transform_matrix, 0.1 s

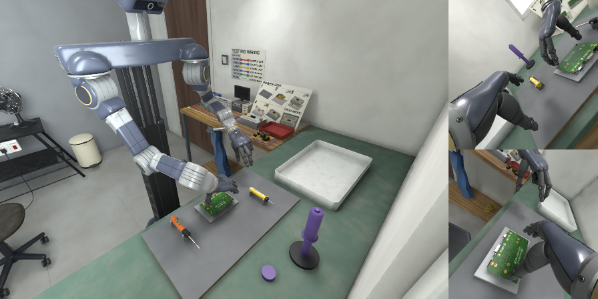R 454 3 75, -14 7 -99, -1 100 7, 96, tips 15 -11 123, 21 104 125, 4 106 125, -13 106 122, -28 103 103. L 401 200 116, 38 -1 -92, -87 34 -36, 96, tips 15 10 123, 24 -104 125, 6 -102 125, -10 -40 66, -21 -39 59. Base. Camera 897 -364 631, -63 58 -52, 68 73 -2
right matrix: -0.990 -0.006 -0.140 0.454 -0.016 0.997 0.071 0.003 0.139 0.073 -0.988 0.075; gripper: 0.096; thumb: 0.015 -0.011 0.123; index: 0.021 0.104 0.125; middle: 0.004 0.106 0.125; ring: -0.013 0.106 0.122; little: -0.028 0.103 0.103
left matrix: -0.319 -0.866 0.384 0.401 -0.940 0.342 -0.011 0.200 -0.122 -0.364 -0.923 0.116; gripper: 0.096; thumb: 0.015 0.010 0.123; index: 0.024 -0.104 0.125; middle: 0.006 -0.102 0.125; ring: -0.010 -0.040 0.066; little: -0.021 -0.039 0.059
base: 0.000 0.000 0.000

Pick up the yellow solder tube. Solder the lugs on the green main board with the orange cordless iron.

right matrix: -0.994 0.046 -0.095 0.454 0.039 0.996 0.075 -0.004 0.098 0.070 -0.993 0.078; gripper: 0.077; thumb: 0.015 0.002 0.124; index: 0.021 0.089 0.125; middle: 0.004 0.094 0.125; ring: -0.013 0.093 0.122; little: -0.028 0.095 0.107
left matrix: -0.254 -0.886 0.388 0.406 -0.963 0.268 -0.019 0.202 -0.087 -0.379 -0.921 0.115; gripper: 0.071; thumb: 0.015 -0.005 0.125; index: 0.024 -0.090 0.125; middle: 0.006 -0.091 0.125; ring: -0.010 -0.040 0.065; little: -0.021 -0.040 0.059
